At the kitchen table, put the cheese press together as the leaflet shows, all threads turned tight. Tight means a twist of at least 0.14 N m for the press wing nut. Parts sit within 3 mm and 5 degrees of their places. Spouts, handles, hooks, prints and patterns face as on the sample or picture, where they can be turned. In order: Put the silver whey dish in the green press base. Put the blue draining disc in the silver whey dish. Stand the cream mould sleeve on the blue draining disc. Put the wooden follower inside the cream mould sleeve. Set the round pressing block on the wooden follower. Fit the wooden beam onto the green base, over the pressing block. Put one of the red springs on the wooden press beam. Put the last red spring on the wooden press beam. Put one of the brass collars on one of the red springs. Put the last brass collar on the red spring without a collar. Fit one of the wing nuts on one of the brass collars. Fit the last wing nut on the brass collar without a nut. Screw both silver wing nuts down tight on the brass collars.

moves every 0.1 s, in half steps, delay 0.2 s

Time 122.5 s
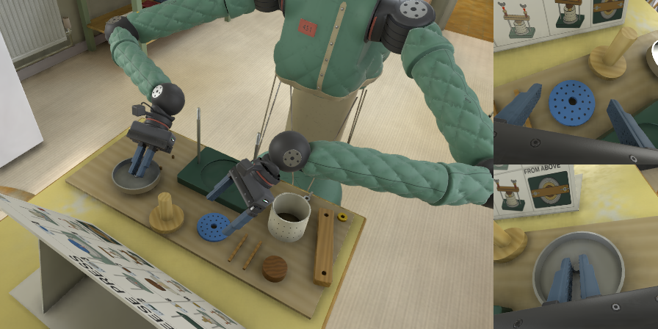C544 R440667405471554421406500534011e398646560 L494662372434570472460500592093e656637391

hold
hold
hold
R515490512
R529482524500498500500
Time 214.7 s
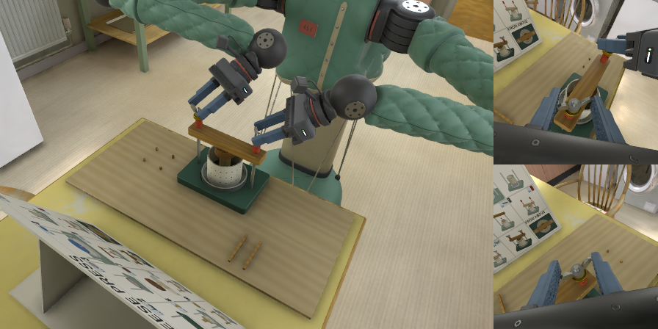C544 R477624418427557462454500589044e412586507 L512624400419557511513499599044e682608394

hold
hold
R502498501500498500518 L499496502498498499518
hold
hold
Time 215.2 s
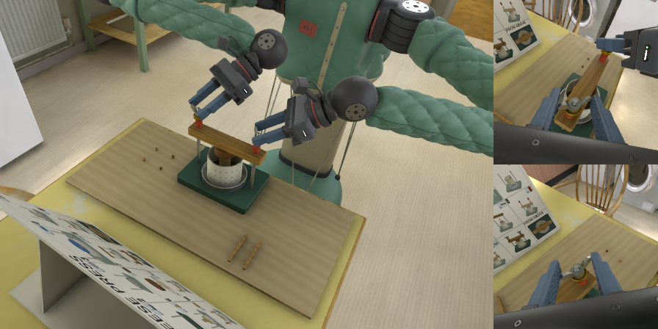C544 R477624418427557462454500589043e412585507 L512624400419557512514500599043e682609394

L499498502
R500494504 L499496502500500500500
R502482507e504472501 L506484502
R507468511500500500509e509438504 L513470500500500500509
R518450522e515414506 L529456498
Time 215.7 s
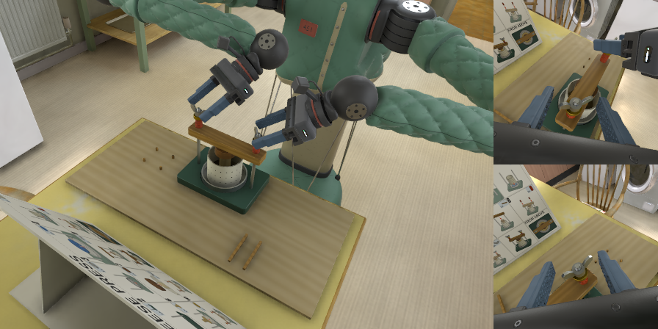C544 R478624418427557462454500589061e412585507 L512624400419557511513500599061e682608394

R526442533e522398510 L545450493
R529442541e527392514 L557450490
R530446545e529392519 L563454487
R526460540e527410519 L561460486
R518472532e524430515 L559466486
